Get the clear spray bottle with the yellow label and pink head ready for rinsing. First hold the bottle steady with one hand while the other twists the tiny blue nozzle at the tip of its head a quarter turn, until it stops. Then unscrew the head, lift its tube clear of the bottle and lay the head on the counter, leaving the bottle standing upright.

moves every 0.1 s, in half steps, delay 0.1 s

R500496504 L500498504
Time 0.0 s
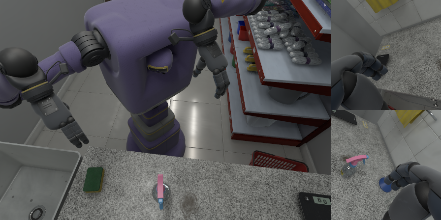C554 R434600312500600501560501420082t517489604i526592607m507592607e364604348 L530590344500600501440499580083t517511604i526408607m507408607e573560413

R500498502
R502502498500504496500
R505508489499512492500
R506514481500518488500
R507522473500524482500
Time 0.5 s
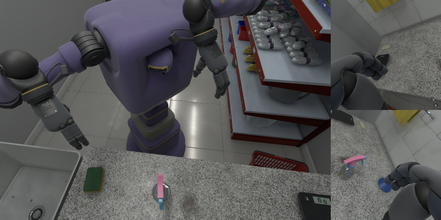C554 R435602310504600501555498417082t517489604i526592607m507592607e364606349 L530590344500600501439499580083t517511604i526408607m507408607e573560413

R510528467499530478500
R511534460499534474500e502540514
R511540456498538468500
R511546456498538464500
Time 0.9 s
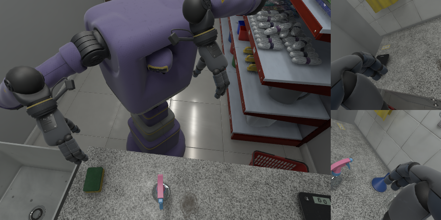C554 R438610300525597497529489405082t517489604i526592607m507592607e364614353 L530590344500600501440499580083t517511604i526408607m507408607e573560413

R511550458498538464500
R513552460497538462500
R516552466495538458500
R519552475495534458500e510556535
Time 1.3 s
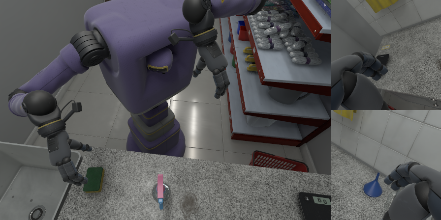C554 R441622289549586484496483401082t517489604i526592607m507592607e366626359 L530590344500600501439499580083t517511604i526408607m507408607e573560413

R522554485495528458500e511550537
R528554495495522460500e513546537
R535552504497518462500e516542532
R542552513500514466500e517536524
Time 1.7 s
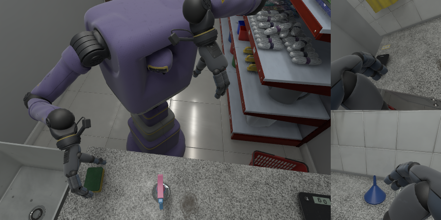C554 R447633286566569472476485404082t517489604i526592607m507592607e369636367 L530590344500600501439499580083t517511604i526408607m507408607e573560413

R547552520502508469500e516530518
R545550525503504473500e514522512
R542546527503502479500e511516509
R540540529504498483500e509512505
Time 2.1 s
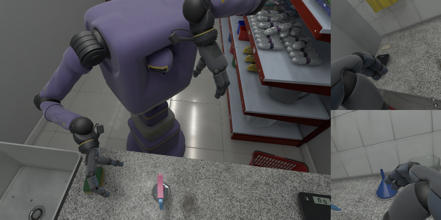C554 R457645290578554468467492406082t517489604i526592607m507592607e371641371 L530590344500600501439499580083t517511604i526408607m507408607e573560413

R536532530504498485500e508510503
R528528527505498489500e506508501
R523520523505496491500e504504500
R516512518503496494500e502502500
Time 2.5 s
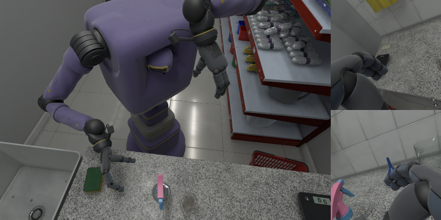C554 R464652295583547471468498405082t517489604i526592607m507592607e373643372 L530590344500600501439499580083t517511604i526408607m507408607e573560413

R509506511e502502498
Re502502498
hold
hold
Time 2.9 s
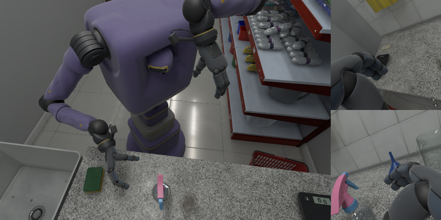C554 R466654297585546473469500405082t517489604i526592607m507592607e373644372 L530590344500600501439499580083t517511604i526408607m507408607e573560413

hold
hold
R499494504
R499492506
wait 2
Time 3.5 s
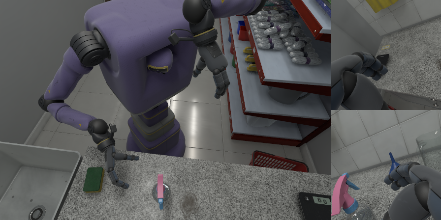C554 R466653297585546473469500405082t517489604i526592607m507592607e373643372 L530590344500600501439499580083t517511604i526408607m507408607e573560413

hold
R514516500500512498500
R528536498500524498500
R540548497500528500500e591580533
R544552495500530500500e599570532
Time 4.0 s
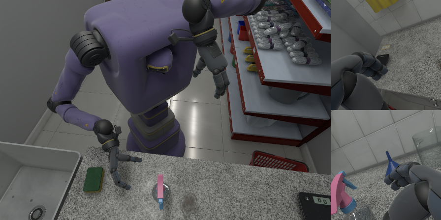C554 R471660296580545461456500410082t517489604i526592607m507592607e385656377 L530590344500600501439499580083t517511604i526408607m507408607e573560413

R551550488500524500500
R556544481500514500500
R555536473500506500500
R553530471
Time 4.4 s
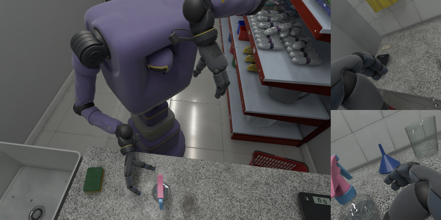C554 R483671291575545452446500416082t517489604i526592607m507592607e405665379 L530590344500600501439499580083t517511604i526408607m507408607e573560413

R549524474e551508473
R543518476
R532514482
R523510489
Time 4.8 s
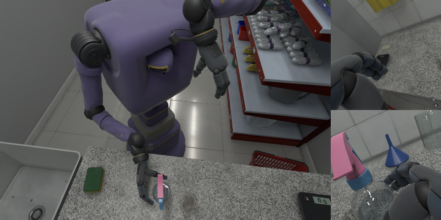C554 R491675285575545451445500416082t517489604i526592607m507592607e415667375 L530590344500600501439499580083t517511604i526408607m507408607e573560413

R511504495
R504498500
hold
hold
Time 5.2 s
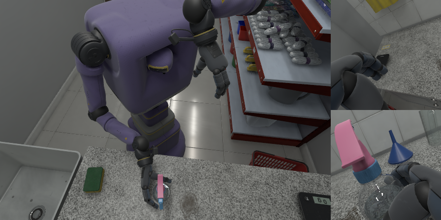C554 R494676284575545451445500416082t517489604i526592607m507592607e416667374 L530590344500600501439499580083t517511604i526408607m507408607e573560413

Rt500504501i500495500m500495500
hold
Ri500495500m500495500
Rt500507501i500495500m500495500
Ri500495500m500495500
Rt500506500i500495500m500495500
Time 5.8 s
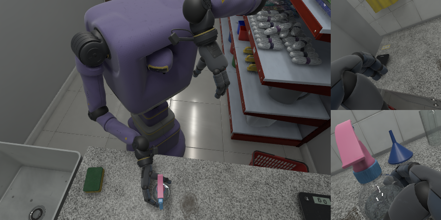C554 R494676284575545451445500416074t517496606i526585607m507585607e416667374 L530590344500600501439499580083t517511604i526408607m507408607e573560413

Rt500504500i500495500m500495500
Rt500503500i500499500m500495500
Rt500504500i500501500m500495500
Rt500504500m500499500
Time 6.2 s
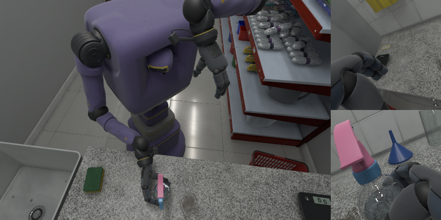C554 R494677284575545451445500416065t517501606i526581607m507581607e416667374 L530590344500600501439499580083t517511604i526408607m507408607e573560413

Rt500513500i500490500m500494500
Rt501527498i500479498m500488500
Rt502539494i500470495m500483499
hold
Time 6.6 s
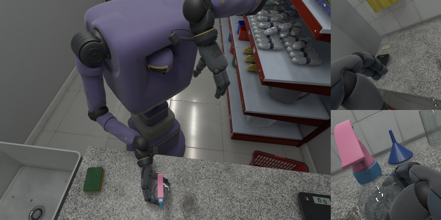C554 R494677284575545451445500416060t517504606i526579607m507579607e416667374 L530590344500600501439499580083t517511604i526408607m507408607e573560413

Rt503539492i500470494m500483498
hold
hold
hold
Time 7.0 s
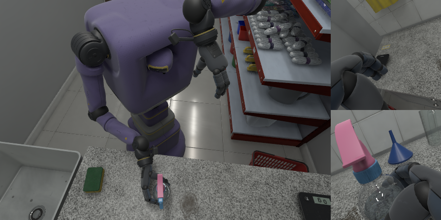C554 R494677284575545451445500416058t517505606i526579607m507579607e416667374 L530590344500600501439499580083t517511604i526408607m507408607e573560413

hold
E508496
E531486
E564471
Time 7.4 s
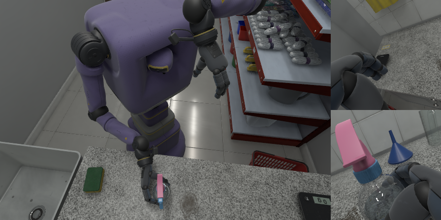C554 R494677284575545451445500416058t517505606i526579607m507579607e416667374 L530590344500600501439499580083t517511604i526408607m507408607e573560413

E597456
E618446
E623444
E610450
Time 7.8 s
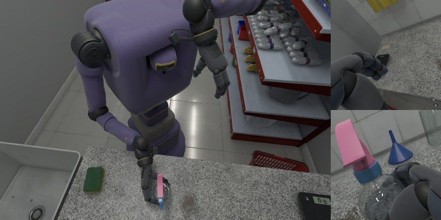C554 R494677284575545451445500416058t517505606i526579607m507579607e416667374 L530590344500600501439499580083t517511604i526408607m507408607e573560413

E581463
hold
hold
hold
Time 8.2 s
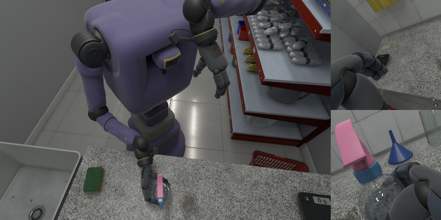C554 R494677284575545451445500416058t517505606i526579607m507579607e416667374 L530590344500600501439499580083t517511604i526408607m507408607e573560413

hold
hold
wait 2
R499468502498500499500 L508500509494498511500t500491501i500509500m500509500
R500438503497500498500 L519504512489498521500t500489501i500512500m500512500
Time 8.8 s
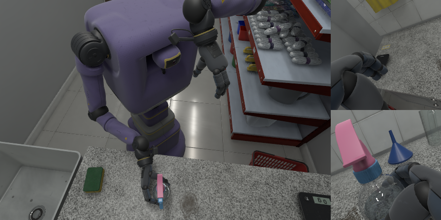C554 R493675284575545451445500416058t517505606i526579607m507579607e416667374 L531591344497600499439499579083t517509605i526410607m507410607e574560414

R501410506496498499500e494492472 L528508516486496527500t500488501i500512500m500512500
R504398511496494499500e488488463 L530510520483496532500t500488500i500512500m500512500
R511408526494478498500e469480458 L530510520480496535500t500487500i500512500m500512500
R518432542497460498500 L533512520482496537500t500487500i500512500m500512500
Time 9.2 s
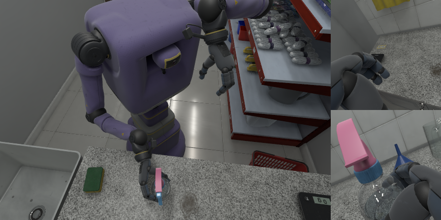C554 R494657285577543453449499414058t517505606i526579607m507579607e412664367 L536593347477597488438494578057t517496606i526423607m507423607e587569422

R523460553498452499500 L533512520482494537500t500487500i500512500m500512500
R526478555498448499500 L533514520481494538500t500497500i500502500m500501500
R527488554498446499500 L533514520481496538500t501486498i500510498m500505499
R528486552500448500500 L533514520482496537500t500498500i500505500m500505500
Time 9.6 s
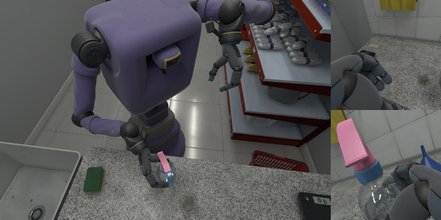C554 R500650297589542484483498401058t517505606i526579607m507579607e399656359 L542596350451584474437487577035t517484606i526434607m507434607e599583435

R527486553500448500500 L531514519482494537500t500498500i500505500m500505500
R527488553498446499500 L531514519481494538500t500493499i500507499m500503500
R528488552498446499500 L531514519481496538500t502478494i500515495m500508498e520554569
R528486552500448500500 L531516519480496535500t500501500i500499500m500499500
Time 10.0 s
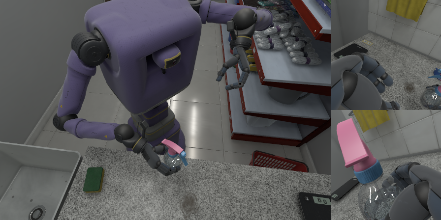C554 R508648311587542524527497404058t517505606i526579607m507579607e391642345 L549599354430559460439479577015t517473604i526442606m507442606e604596449

R525488547500454500500 L527514518483496532500i500497501m500497501
R521490541500460500500 L523512515485496529500
R519490535500464500500 L519510512488496526500
R515492527500470500500 L514508511489498521500i500499500m500499500
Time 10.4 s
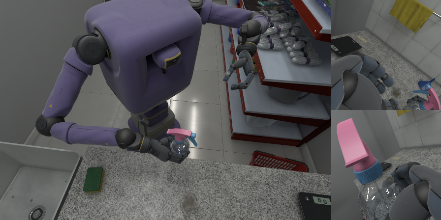C554 R512647320577543547553498415058t517505606i526579607m507579607e393626332 L554601356421539453442475577024t517479605i526440607m507440607e606604461

R513492520498478499500e523458467 L511506509489498517500
R513492520498480499500e523482480 L508506509491498515500
R513494523500480500500 L507508508491498515500
R518492529499472502500 L504512505487498517500
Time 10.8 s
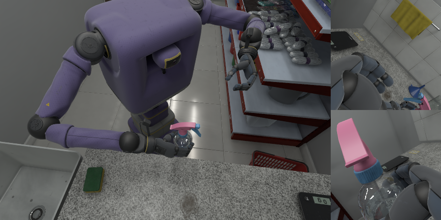C554 R515645325566542562569497428058t517505606i526579607m507579607e397620327 L557603357417523449444473578026t517480605i526439606m507439606e605609466

R526490542499458502500 L498522503480498523500
R533488553500450500500 L482528497478498519500
R533486553498450499500 L466526489480498510500
R528486549498454499500 L458520486484500501500
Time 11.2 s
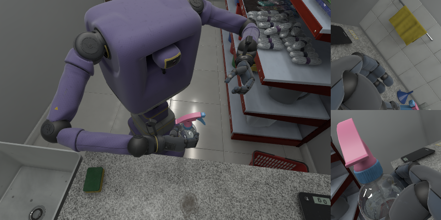C554 R520644334545542579587497452058t517505606i526579607m507579607e409628326 L555607357416506446446477581026t517480605i526439606m507439606e602620467

R524488544500460500500 L461518485487500497500
R521490539500466500500 L467512487490500497500
R516492532500472500500 L472510491492500497500
R510494520500482500500 L481506495
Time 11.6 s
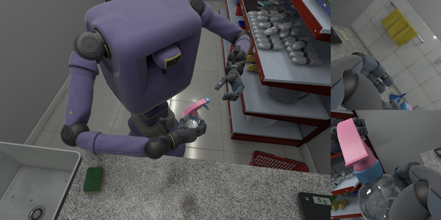C554 R525642343520542588598497479058t517505606i526579607m507579607e422631325 L547611353416502446446485583026t517480605i526439606m507439606e597629462

L490502500498498499500
hold
hold
hold
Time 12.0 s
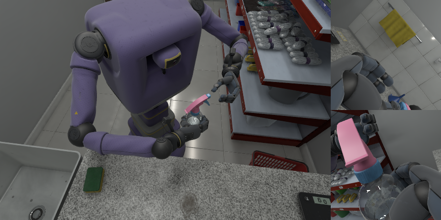C554 R526642345515542589599497484058t517505606i526579607m507579607e424631325 L545612353417502445445486583026t517480605i526439606m507439606e596631462

hold
R499498502
L498496503
R499498502
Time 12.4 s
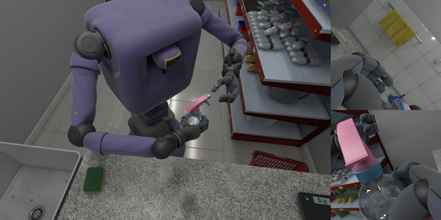C554 R526642345516542589599497484058t517505606i526579607m507579607e424631325 L546612353417502445445486583026t517480605i526439606m507439606e596631462

hold
hold
L495498504501498498500
L485500506506484495500e480528490
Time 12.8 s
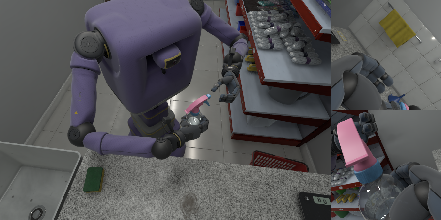C554 R526642345516542589599497484058t517505606i526579607m507579607e424631325 L545612353417503444445486582026t517480605i526439606m507439606e596632462

L477500507510468490500e461552475
L472498504508468493500e458550466
L472496496504480495500e466534462
L476498492502492497500e478518470
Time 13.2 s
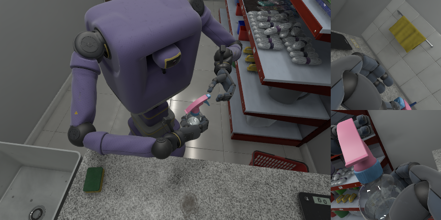C554 R526642345516542589599497484058t517505606i526579607m507579607e424631325 L541612353429510430430485570026t517480605i526439606m507439606e588641456

L480498493e486510479
L488498499e493504490
Le500502497
hold
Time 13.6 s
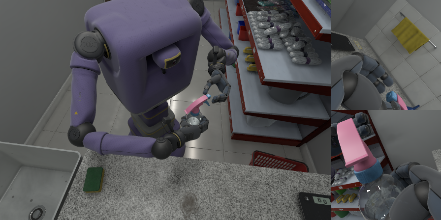C554 R526642345516542589599497484058t517505606i526579607m507579607e424631325 L538612351430511429428485568026t517480605i526439606m507439606e586643453

hold
hold
hold
Lt500495500i500505500m500505500
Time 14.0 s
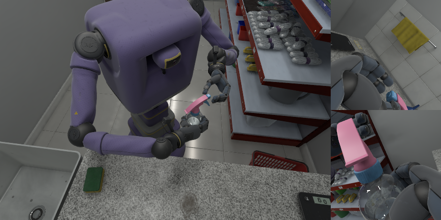C554 R526642345516542589599497484058t517505606i526579607m507579607e424631325 L538612352430511429428485568026t517480605i526439606m507439606e586643453

hold
L499498502i500505500m500505500
Lt500497500i500505500m500505500
Lt500497500i500505500m500505500
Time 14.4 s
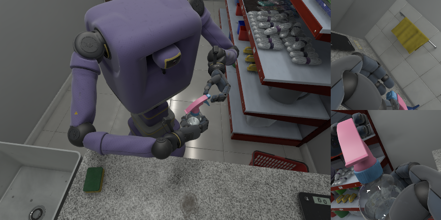C554 R526642345516542589599497484058t517505606i526579607m507579607e424631325 L538612351430511429428485568016t517476605i526444606m507444606e586643453

Li500505500m500505500
Lt500501500i500505500m500501500
Lt500499500i500501500
Lt500494498i500503498m500501499
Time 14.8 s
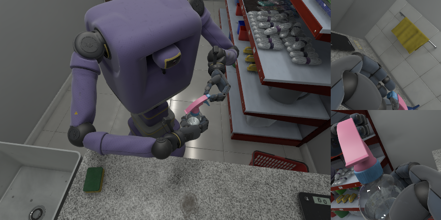C554 R526642345516542589599497484058t517505606i526579607m507579607e424631325 L538612351430511429428485568012t517476606i526448607m507448607e586643453

Lt501489497i500506497m500503498
Lt501487496i500508496m500504498
hold
hold
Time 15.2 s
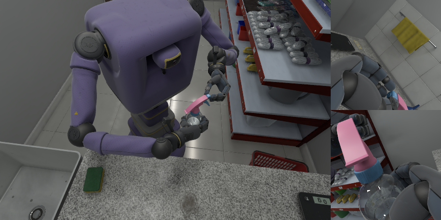C554 R526642345516542589599497484058t517505606i526579607m507579607e424631325 L538612351430511429428485568009t517473605i526449606m507449606e586643453

hold
L499496502520498510500
L499494502543496523500e517462458
L499494502557496531500t501494499i500505499m500502500
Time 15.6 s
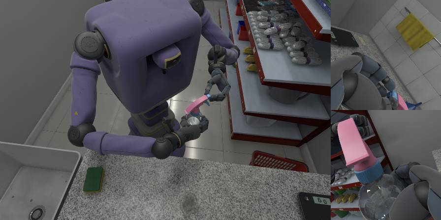C554 R526642345516542589599497484058t517505606i526579607m507579607e424631325 L538612351430516430429469564008t516473605i526449606m507449606e588639449

L500494500564496534500t502493498i500505498
L500494500569496535500t503494499i500504499e508442430
L500494500569496535500t503492498i500505498
L500494500569496535500t503493499i500504499
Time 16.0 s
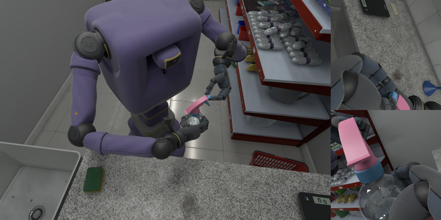C554 R526642345516542589599497484058t517505606i526579607m507579607e424631325 L538612351425532442444422529007t516473605i526450606m507450606e589627435

L497496500569498535500
L497496500569498535500e489450449
R499496502 L498498499569498535500t504492498i500505498m500503499e504432462
L500498500567496534500t504490497i500506498e511420473
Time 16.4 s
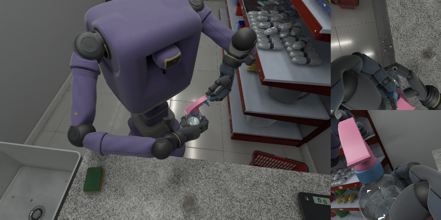C554 R526642345516542589599497484058t517505606i526579607m507579607e424631325 L538612351418537457464407488007t516473605i526450606m507450606e588616424

L502498501567496534500t504489497i500507497e507420478
L500498500563496533500t504488496i500507497m500504499e497432475
L500500500560496531500m500503499e488446473
L500500500551498526500e484458475
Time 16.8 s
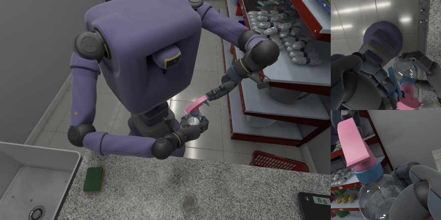C554 R526642345516542589599497484058t517505606i526579607m507579607e424631325 L538612351410534472487419443006t516472605i526451606m507451606e588601419

L499498502537498521500e486468479
L498498503521498511500
Lt506492498i500504499m500501500
Lt507491498
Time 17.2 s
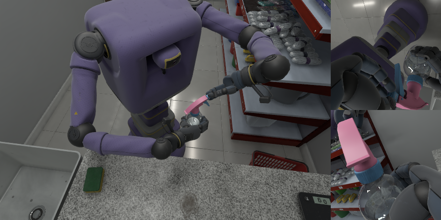C554 R526642345516542589599497484058t517505606i526579607m507579607e424631325 L538612351408530477495430429005t514472605i526451606m507451606e586597416

Lt507490497i500505498
Lt505492498i500504499
Lt502497499i500501499
Lt500501500i500499500m500499500
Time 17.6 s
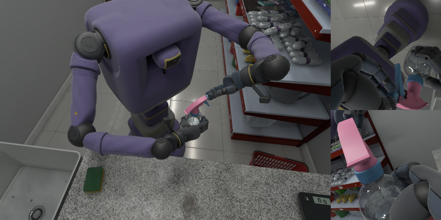C554 R526642345516542589599497484058t517505606i526579607m507579607e424631325 L538612351408530477495430429006t514473605i526451606m507451606e586597416

Lt500503500i500496500m500496500
Lt500505500i500494500m500494500
Lt502515500i500482500m500484500
Lt503516500
